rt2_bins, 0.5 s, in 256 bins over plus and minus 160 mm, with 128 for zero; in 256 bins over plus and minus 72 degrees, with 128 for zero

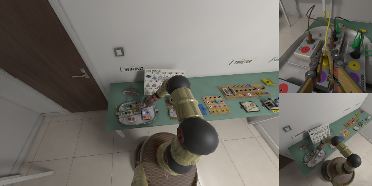R 420 210 66, -35 81 -48, 92 40 0, 10. Base. Camera 48 190 928, 56 -2 -83, -3 -100 0

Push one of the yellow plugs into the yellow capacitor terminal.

0 128 128 127 128 128 128 216 128 128 128
